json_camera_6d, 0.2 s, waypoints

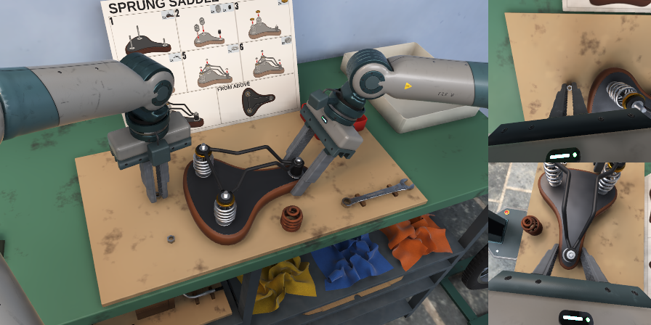R 96 32 863, -46 71 53, -37 -69 62, 55. L -167 58 813, -7 68 73, 85 -33 40, 12. Base. Camera 676, 8 -68 -73
{"right": {"position": [0.096, 0.032, 0.863], "rotation": [-0.807, -0.085, -0.585, -0.373, -0.694, 0.615], "gripper": 0.055}, "left": {"position": [-0.167, 0.058, 0.813], "rotation": [-0.517, -0.649, 0.558, 0.853, -0.335, 0.401], "gripper": 0.012}, "base": [0.000, 0.000, 0.000]}

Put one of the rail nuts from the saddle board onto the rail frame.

{"right": {"position": [0.096, 0.032, 0.862], "rotation": [-0.807, -0.085, -0.585, -0.373, -0.695, 0.615], "gripper": 0.045}, "left": {"position": [-0.163, 0.024, 0.777], "rotation": [-0.743, -0.523, 0.418, 0.665, -0.509, 0.546], "gripper": 0.000}, "base": [0.000, 0.000, 0.000]}
